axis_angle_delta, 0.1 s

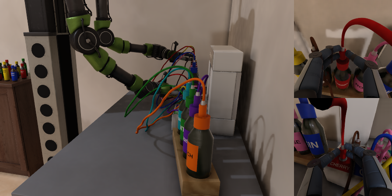R 533 79 99, 96 24 -10, 25 -97 6, 10, tips 0 -15 144, 12 11 146, -12 13 146. L 574 334 226, 99 5 -15, 4 -100 -8, 10, tips 0 13 144, 12 -13 146, -12 -14 147. Base. Camera 483 -1061 396, -13 95 -29, 99 13 0

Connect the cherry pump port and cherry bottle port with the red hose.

right position: 0.0 -0.1 -0.3; rotation: 0.02 0.99 -0.17 0.6; gripper: 0.0; thumb: 0.0 1.7 -0.8; index: 0.0 -1.4 -0.6; middle: 0.0 -1.5 -0.6
left position: 0.1 0.0 -0.3; rotation: -0.37 0.93 0.07 0.6; gripper: 0.0; thumb: 0.0 -1.9 -0.9; index: 0.0 1.6 -0.7; middle: 0.0 1.6 -0.7
base: 0.0 0.0 0.0
